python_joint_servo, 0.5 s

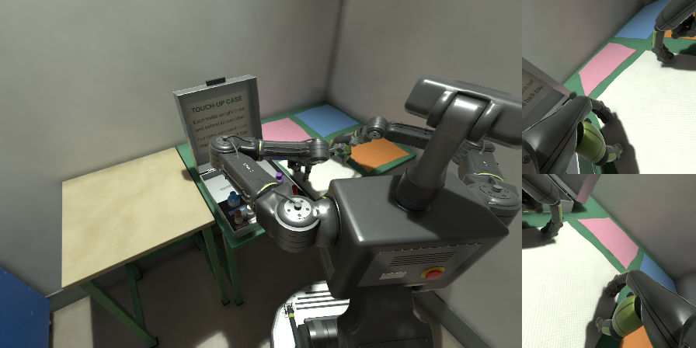R joints 79 39 -83 101 63 -57 31, 535 -81 817, 2 2 -100, 81 58 3, 45, tips 15 17 124, 23 77 125, 6 77 125, -10 40 66, -21 39 60. L joints 89 34 -97 123 48 -95 106, 444 100 818, 2 0 -100, -96 -26 -2, 47, tips 15 -16 124, 23 -77 126, 7 -77 125, -10 -41 66, -21 -39 59. Torso joints 293. Base. Camera -275 319 1497, 73 -6 -68, -9 -100 -1
right.servo_j([1.381, 0.686, -1.448, 1.765, 1.105, -0.999, 0.539])
right.gripper.move(0.045)
right.move_thumb(0.015, 0.017, 0.124)
right.move_index(0.023, 0.077, 0.125)
right.move_middle(0.006, 0.077, 0.125)
right.move_ring(-0.010, 0.040, 0.066)
right.move_little(-0.021, 0.039, 0.060)
left.servo_j([1.548, 0.586, -1.687, 2.155, 0.844, -1.658, 1.847])
left.gripper.move(0.047)
left.move_thumb(0.015, -0.016, 0.124)
left.move_index(0.023, -0.077, 0.126)
left.move_middle(0.007, -0.077, 0.125)
left.move_ring(-0.010, -0.041, 0.066)
left.move_little(-0.021, -0.039, 0.059)
torso.move(0.293)
base.move(0.000, 0.000, 0.000)

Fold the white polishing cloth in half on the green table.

right.servo_j([1.369, 0.683, -1.452, 1.755, 1.096, -0.988, 0.536])
right.move_thumb(0.015, 0.016, 0.124)
right.move_index(0.024, 0.076, 0.125)
right.move_little(-0.021, 0.039, 0.059)
left.servo_j([1.534, 0.577, -1.698, 2.142, 0.826, -1.659, 1.854])
left.gripper.move(0.046)
left.move_middle(0.007, -0.078, 0.125)
left.move_little(-0.021, -0.039, 0.060)
